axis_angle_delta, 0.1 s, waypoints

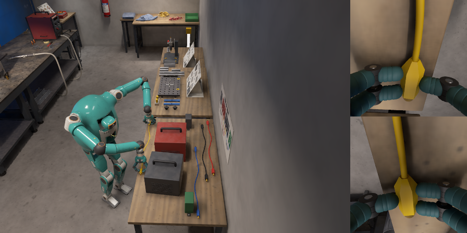R 527 -93 8, 16 -27 -95, 86 51 1, 17, tips 0 -19 129, 12 15 130, -12 15 130. L 216 440 8, -16 27 -95, -86 -50 0, 16, tips 0 20 130, 12 -13 130, -12 -14 130. Base. Camera 1479 -1060 1565, -43 67 -60, 85 53 -1

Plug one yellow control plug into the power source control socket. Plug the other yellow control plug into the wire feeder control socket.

right position: 0.0 0.0 0.0; rotation: 0.37 0.45 0.81 0.3; gripper: 0.3; thumb: 0.0 1.1 -0.5; index: 0.0 -0.8 -0.3; middle: 0.0 -0.9 -0.4
left position: 0.0 0.0 -0.1; rotation: -0.02 0.64 -0.77 0.2; gripper: 0.2; thumb: 0.0 -2.1 -1.4; index: 0.0 1.5 -0.8; middle: 0.0 1.7 -1.0
base: 0.0 0.0 0.0
